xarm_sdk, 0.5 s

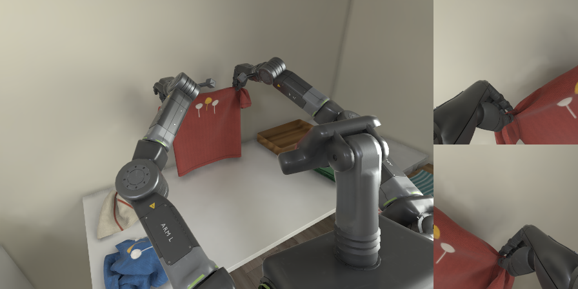R 844 -123 355, 58 9 -81, 80 12 58, 0, tips 15 36 125, 22 50 126, 2 49 127, -12 47 122, -28 84 110. L 805 160 356, 57 8 -82, -81 -12 -58, 0, tips 14 -35 125, 21 -51 126, 1 -50 127, -12 -47 121, -28 -84 110. Base. Camera -69 292 675, 81 -28 -51, -35 -93 -5
right.set_servo_cartesian([844.1, -122.8, 355.2, 144.4, 0.0, 98.4])
right.set_gripper_position(0)
right.move_thumb(15.3, 36.0, 124.9)
right.move_index(21.7, 50.3, 125.7)
right.move_middle(1.6, 48.8, 126.8)
right.move_ring(-12.2, 46.8, 121.9)
right.move_little(-27.8, 84.1, 109.6)
left.set_servo_cartesian([805.4, 160.4, 356.4, -144.6, 0.0, -81.8])
left.set_gripper_position(3)
left.move_thumb(14.4, -35.0, 125.3)
left.move_index(21.1, -51.1, 125.9)
left.move_middle(1.4, -49.8, 126.8)
left.move_ring(-12.3, -46.9, 121.3)
left.move_little(-27.9, -84.1, 109.6)
base.move(0.0, 0.0, 0.0)

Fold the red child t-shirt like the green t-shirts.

right.set_servo_cartesian([825.9, -126.5, 310.1, 148.7, 0.2, 98.3])
right.move_thumb(19.5, 74.6, 105.0)
right.move_index(18.0, 27.5, 114.4)
right.move_middle(5.5, 37.2, 119.9)
right.move_ring(-12.2, 47.4, 121.6)
left.set_servo_cartesian([785.1, 158.7, 311.8, -148.9, -0.1, -81.8])
left.set_gripper_position(0)
left.move_thumb(19.7, -74.8, 105.4)
left.move_index(18.7, -28.0, 114.5)
left.move_middle(5.2, -37.4, 119.7)
left.move_ring(-12.2, -47.1, 121.6)
base.move(-0.1, 0.0, 0.0)
